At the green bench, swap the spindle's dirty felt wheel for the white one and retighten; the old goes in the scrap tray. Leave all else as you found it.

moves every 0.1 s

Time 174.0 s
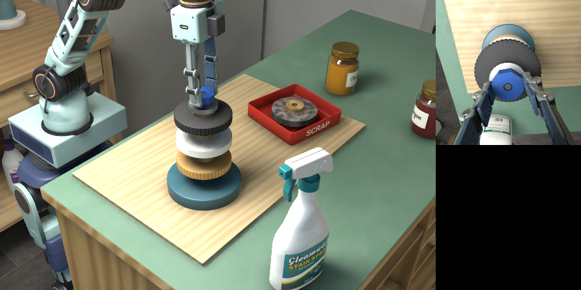C536 R492639494506600494551502586046e431609554

R500500500500500500500
hold
hold
hold
R500500500500500500518
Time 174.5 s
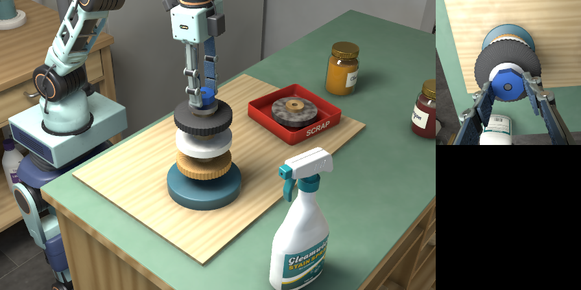C536 R492639494506600494550502586046e431609554

hold
hold
hold
hold
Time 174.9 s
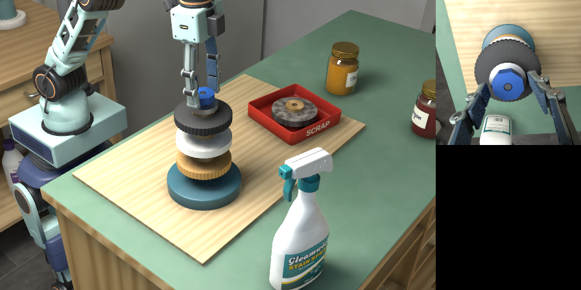C536 R492639494506600494550502586064e431609554

R501496501500504500500
R501491501500505500525
R499481502498502498500
R495472504496499496500
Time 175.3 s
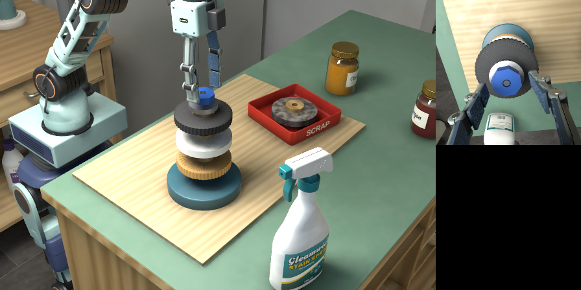C536 R492635494507599492554503584072e432610552

R488468511493496494500
R482471516492493494500
R480475518491492494500
R483481515491493493500
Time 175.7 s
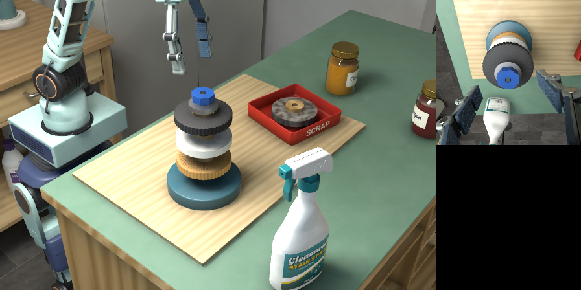C536 R485622500517597482547508588089e418600565

R488487511493494494500
R491491507496496497500
R497496503498498499500
hold
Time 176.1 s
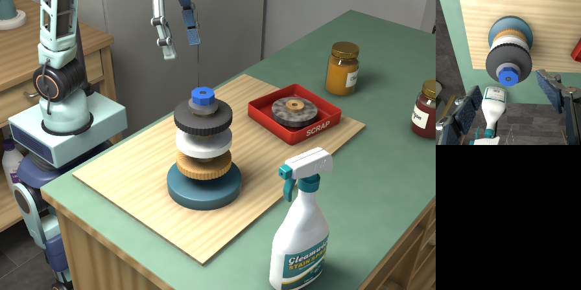C536 R481618504524594476542512590089e407595572

hold
hold
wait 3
R501500500
hold
